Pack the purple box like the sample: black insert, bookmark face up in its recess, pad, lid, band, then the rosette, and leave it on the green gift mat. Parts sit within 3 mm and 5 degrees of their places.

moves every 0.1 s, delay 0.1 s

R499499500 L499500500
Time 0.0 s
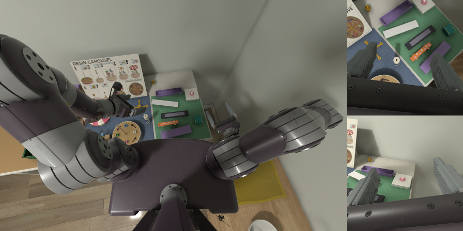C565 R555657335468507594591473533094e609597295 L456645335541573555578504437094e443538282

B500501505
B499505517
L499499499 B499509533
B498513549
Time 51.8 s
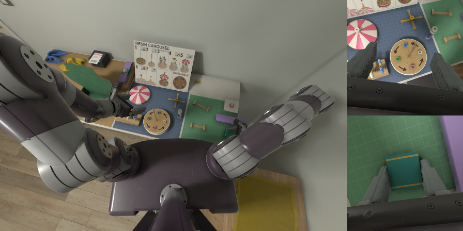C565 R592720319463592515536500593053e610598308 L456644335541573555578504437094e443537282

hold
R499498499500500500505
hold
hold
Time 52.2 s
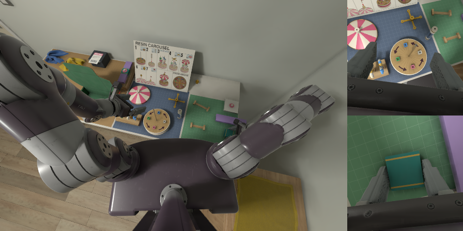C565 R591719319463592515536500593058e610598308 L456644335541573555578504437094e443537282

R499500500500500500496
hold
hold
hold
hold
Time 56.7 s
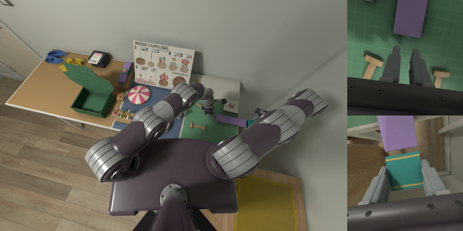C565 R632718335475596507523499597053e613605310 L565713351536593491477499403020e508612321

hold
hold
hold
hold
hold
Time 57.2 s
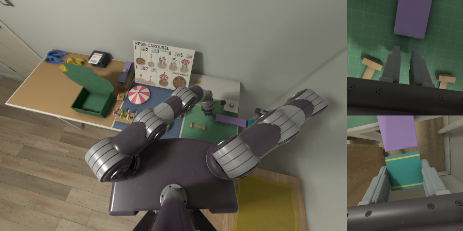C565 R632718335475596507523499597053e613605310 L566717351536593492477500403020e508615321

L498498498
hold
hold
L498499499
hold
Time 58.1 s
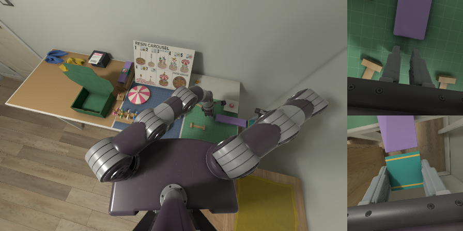C565 R631718335475596507523499597053e613605310 L567717350536593491477500403020e509616320

R493499501 L508504496
R495500501 L505502497
R497501500501500501500
R497501499502500505500
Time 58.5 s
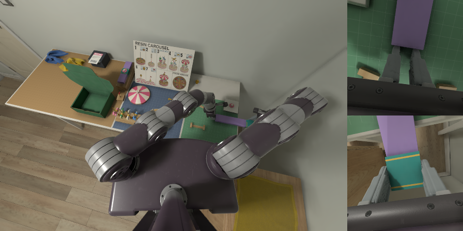C565 R629718336474596507523499597053e612604311 L570719350537593491477500403020e509621319

R496501500502500509500
R494501500502500509500
R493500500502500507500
R494499500502500504500
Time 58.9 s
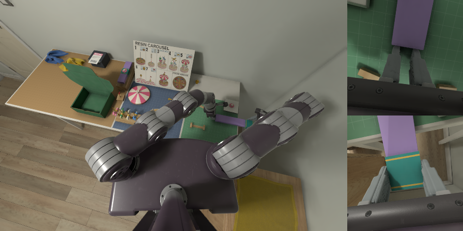C565 R627719336464593509523499597053e613609309 L570719350537593491477500403020e509621319

hold
hold
hold
R492499501
R485499502
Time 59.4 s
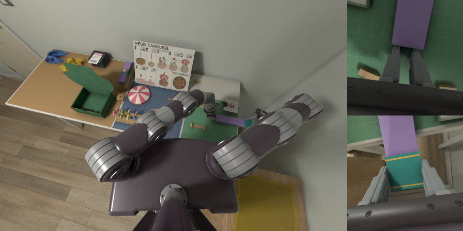C565 R627719336462592511523498597053e614610309 L570719350537593491477500403020e509621319

R483499503
R486499502
R490499501
hold
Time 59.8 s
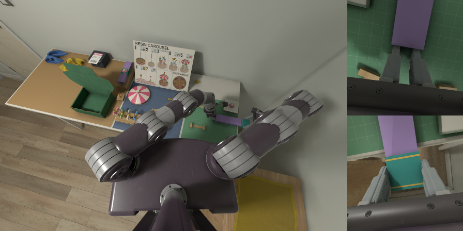C565 R621720337462592511523498597053e612608311 L570719350537593491477500403020e509621319

hold
R500498499500500500496
hold
hold
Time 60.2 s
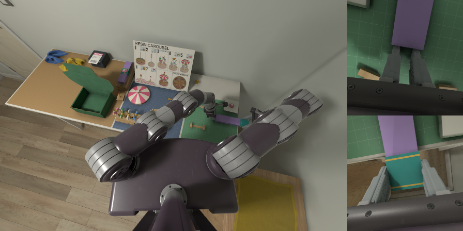C565 R620720338462592510523499597054e612607311 L570719350537593491477500403020e509621319

hold
R498498499
R493496500499500498500
R486493502499500497500
R476494504
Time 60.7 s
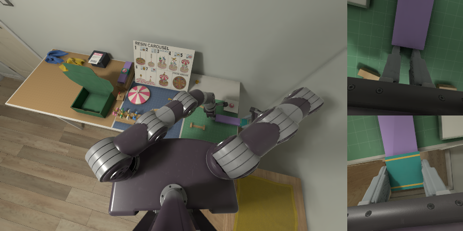C565 R619719338465593510523499597054e611606312 L570719350537593491477500403020e509621319

R467498506500500500500 L498499499
R465500507
R466500507
R471499506
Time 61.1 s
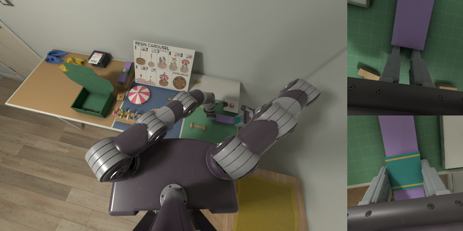C565 R606719341465593509523499597054e607601317 L570719350537593491477500403020e509621319

R477499504
R487499502
R495499500
hold
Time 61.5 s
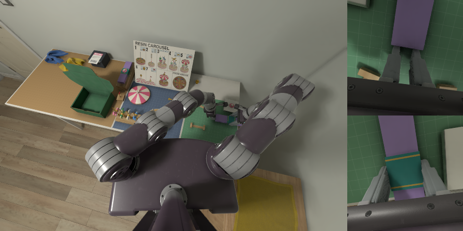C565 R598719343465593509523499597054e602599321 L570719350537593491477500403020e509621319

hold
R498499499
R497497500 L498498499
R494490500 L491492501
R490485501 L483484502
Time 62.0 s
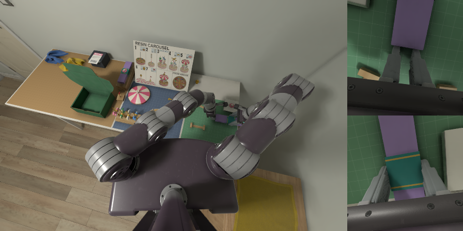C565 R598719343465593509523499597054e602599322 L570719350537593491477500403020e509621319

R481488504500500501500 L475473501
R471495506500500502500 L470463498
R466499508501500502500 L471455493
R468502508501500502500 L475451487
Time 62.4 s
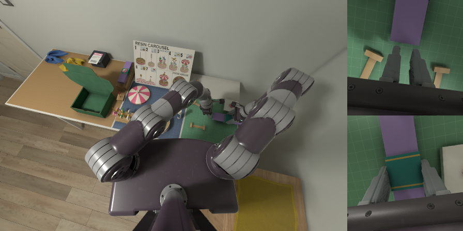C565 R590715345463593509523500597054e598595324 L561709350538592492477501403020e507604322

R478508504 L478450484
R489513501 L479450484
R496510500 L479450484
R499503499501501500510 L480454485
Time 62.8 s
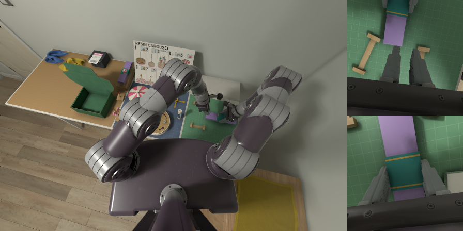C565 R581718347462592509523500597054e593598328 L552689345538592492477501403020e502580319

R499500499500501500507 L484464488
L488476492
L494488496
L498495498
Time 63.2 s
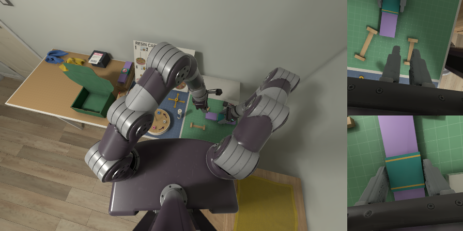C565 R581720348461592510524499597061e593599329 L545674341538592492477501403020e496565315

hold
L499499498
hold
hold
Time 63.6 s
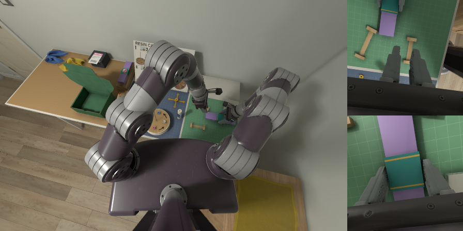C565 R581720348461592510524499597061e593599328 L545673340537593491477500403020e496564314

hold
R499489499
R501478500500501499500
R505473506500507499500
R510475512500513499467
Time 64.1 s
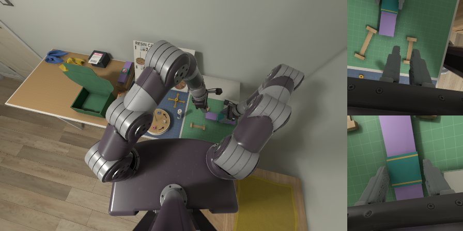C565 R581714348462592511526499597061e593595328 L545673340537593491477500403020e495564314

R514484516499517499500
R516493518499519499500
R517498518499519499500
R517499518499518499500
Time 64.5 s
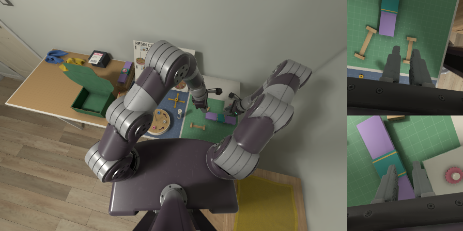C565 R588708355467593519549500587028e593589327 L545673340537593491477500403020e496564314

R516500518499519498500
R516500518499519498500
R516500518500518498500
R517500517499519498500
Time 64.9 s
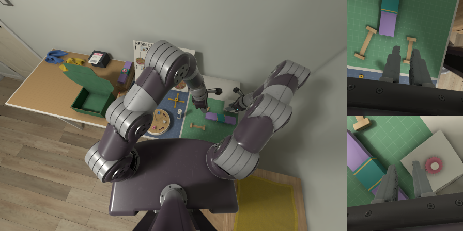C565 R595709363475594525571500571028e593590327 L545673340537592491477500403020e496564314

R517500517499518498500
R514500515499516498500
R511499512500513498500
R507499507500509499500
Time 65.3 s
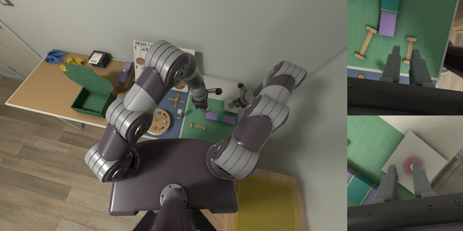C565 R602709370484594529586499551028e593592329 L545673340537593491477500403020e495564314

R504499503500505499500
hold
hold
hold
hold
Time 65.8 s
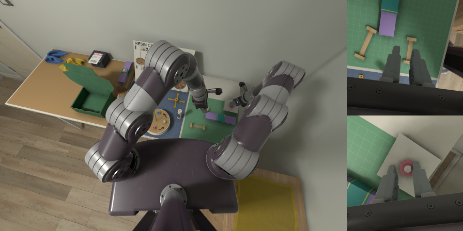C565 R604709372487595529589499545028e592593329 L545673340537593491477500403020e496564314

R500505500
R500511500
R500514499
R500512499
R499507498
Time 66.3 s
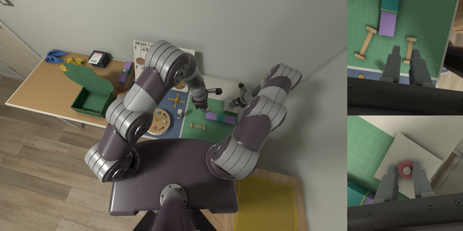C565 R604713372487595529589499545028e593597330 L545673340537593491477500403020e496564314

hold
hold
R499498499500500500484
hold
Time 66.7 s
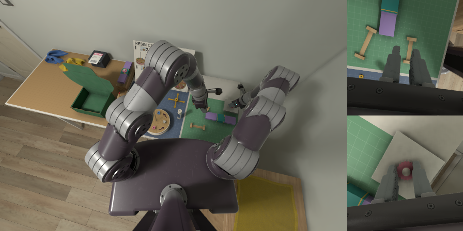C565 R604716372487595529589499545028e593599330 L545673340537593491477500403020e496564314

hold
hold
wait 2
R498490499
R496481496
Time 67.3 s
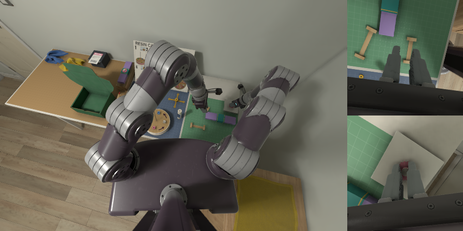C565 R604715372486595529589499545013e593599330 L545673340537593491477500403020e496564314

R487478487501499500500
R476481476
R469489467500499500500
R464497463
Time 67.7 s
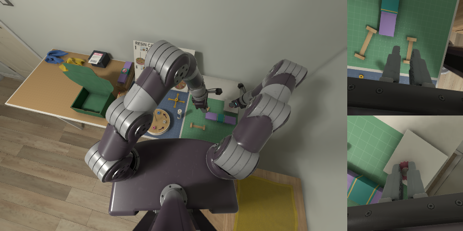C565 R599708367486594530589498546013e591589328 L545673340537593491477500403020e495564314

R464501463499499500500
R467501465
R474501472500499500500
R482501481500499500500e493500495
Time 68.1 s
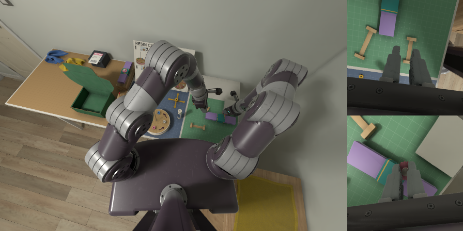C565 R585707353486595529589498546013e584585323 L545673340537593491477500403020e496564314

R490500490
hold
hold
hold
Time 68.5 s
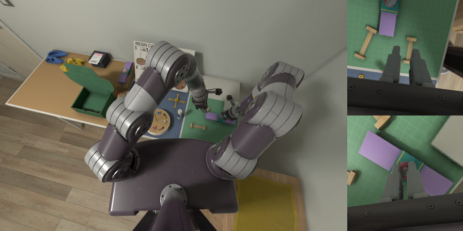C565 R581709348486595529588498547013e582586321 L545673340537593491477500403020e496565315

R499505499
R499510499
R499511499500499501500
R499509499
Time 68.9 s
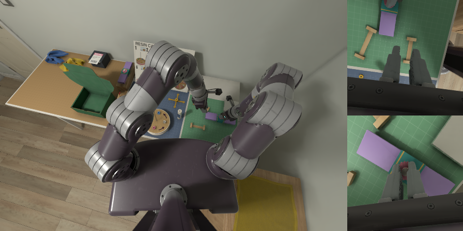C565 R581711348486595529588499547013e583588322 L545673340537592491477500403020e496564315

R500508499500500500500
R499506498
hold
hold
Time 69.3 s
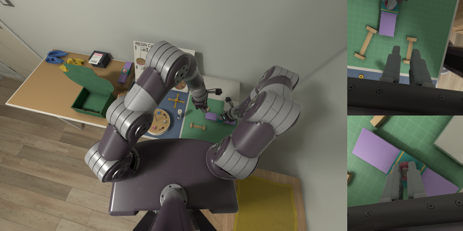C565 R581714348485594529588499548014e584591322 L545673340537592491477500403020e496564315

hold
R499499498
R499497498
R499496499
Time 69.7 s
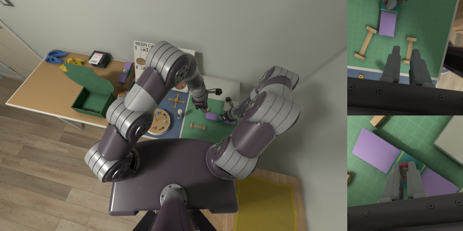C565 R581714348485594529588499548014e584591322 L545673340537593491477500403020e496565315

hold
hold
hold
hold
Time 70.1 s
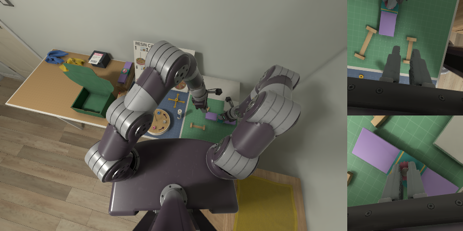C565 R581713348485595529588499548013e583590322 L545673340537592491477500403020e496564315

R500500499
R500501499500500499510
hold
hold
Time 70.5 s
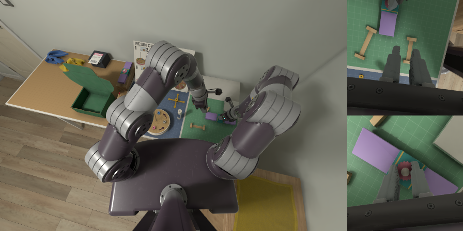C565 R581714348486595529588499548023e583591322 L545673340537593491477500403020e496564315

hold
R499498499
R499492499
R499483499
R499472498
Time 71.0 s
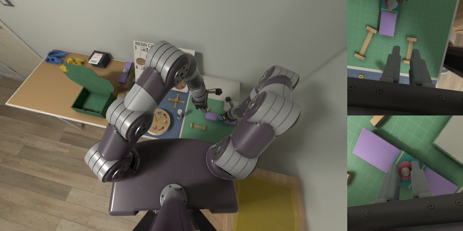C565 R581713348486595529588499548023e583590322 L545673340537593491477500403020e496564314

R500465495500500500537
R503461491
R506459487500500501500
R506461486
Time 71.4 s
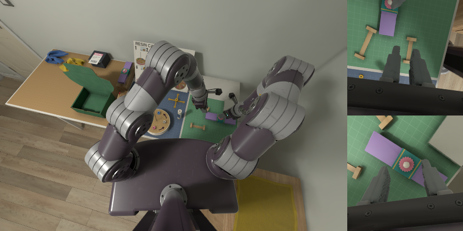C565 R582699346486595529588498548060e582576318 L545673340537592491477500403020e496564315

R506465486
R504474489
R502482492500500500500
R500491496
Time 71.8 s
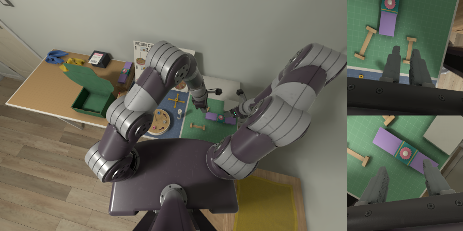C565 R585685341486595529588499548060e583563312 L545673340537593491477500403020e496565315

hold
hold
hold
hold
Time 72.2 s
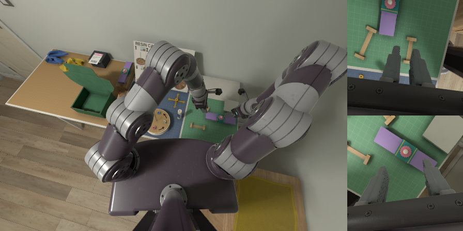C565 R585683341486595529588499548060e583561311 L545673340537592491477500403020e496565315

hold
hold
hold
hold
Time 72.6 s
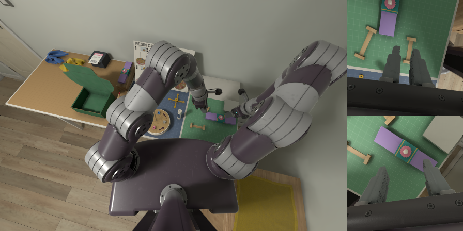C565 R585683341486595529588499548060e583561311 L545673340537593491477500403020e496564315

hold
hold
hold
hold
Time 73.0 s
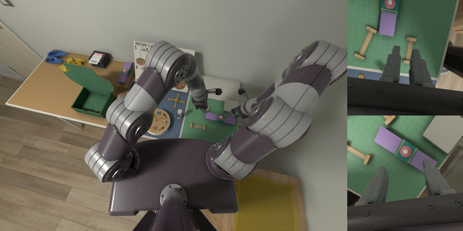C565 R585683341486595529588499548060e583561311 L545673340537593491477500403020e496564315

done
